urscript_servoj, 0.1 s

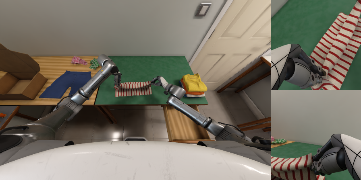R joints 11 40 -42 103 10 -11 64, 603 -134 886, 27 67 -69, 89 11 45, 0, tips 19 51 134, 27 57 137, 6 45 131, -11 51 132. L joints 33 26 -32 101 44 -98 26, 587 150 891, -45 6 -89, -81 39 43, 0, tips 18 -45 135, 27 -56 136, 8 -51 135, -11 -51 131. Torso joints 812. Base. Head 0 56. Camera 126 0 1498, 56 0 -83, 0 -100 0
servoj([0.1890, 0.6997, -0.7341, 1.8055, 0.1746, -0.1951, 1.1153]) # right
rq_move(255) # right
set_thumb([0.019, 0.051, 0.134]) # right
set_index([0.027, 0.057, 0.137]) # right
set_middle([0.006, 0.045, 0.131]) # right
set_ring([-0.011, 0.051, 0.132]) # right
servoj([0.5801, 0.4537, -0.5613, 1.7615, 0.7719, -1.7076, 0.4494]) # left
rq_move(255) # left
set_thumb([0.018, -0.045, 0.135]) # left
set_index([0.027, -0.056, 0.136]) # left
set_middle([0.008, -0.051, 0.135]) # left
set_ring([-0.011, -0.051, 0.131]) # left
set_torso([0.812])
set_base([0.000, 0.000, 0.0000])
set_head([0.0025, 0.9785])

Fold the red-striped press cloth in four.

servoj([0.2623, 0.7444, -0.7691, 1.8239, 0.2414, -0.2578, 1.1621]) # right
set_thumb([0.023, 0.087, 0.114]) # right
set_index([0.019, 0.031, 0.124]) # right
set_middle([0.006, 0.042, 0.129]) # right
set_ring([-0.011, 0.052, 0.132]) # right
servoj([0.5987, 0.4600, -0.5401, 1.7579, 0.7749, -1.6927, 0.4428]) # left
rq_move(254) # left
set_thumb([0.023, -0.084, 0.113]) # left
set_index([0.019, -0.031, 0.124]) # left
set_middle([0.005, -0.040, 0.129]) # left
set_ring([-0.011, -0.052, 0.131]) # left
set_base([0.000, 0.000, 0.0001])
